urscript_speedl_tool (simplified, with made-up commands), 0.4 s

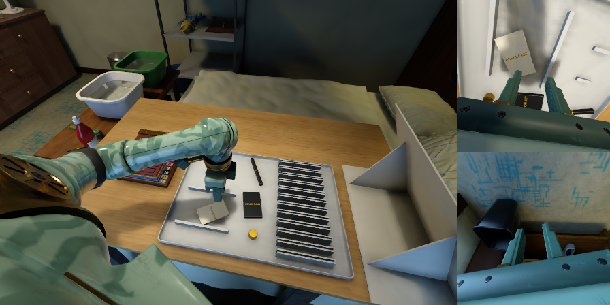R 314 905 -397, 38 91 -18, 4 18 98, 30. L -27 509 342, 0 100 1, 13 -1 99, 40. Base. Head 39 46. Camera 1361, 0 72 70, 100 0 0

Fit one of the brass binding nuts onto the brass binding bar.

right: speedl(in_tool([0.000, 0.000, 0.000, 0.00, 0.00, 0.00]), a=5)
right: rq_move(186)
left: speedl(in_tool([-0.187, -0.155, 0.020, -0.01, -0.01, -0.06]), a=5)
left: rq_move(161)
set_base([0.000, 0.000, 0.000])
set_head([0.00, 0.00])
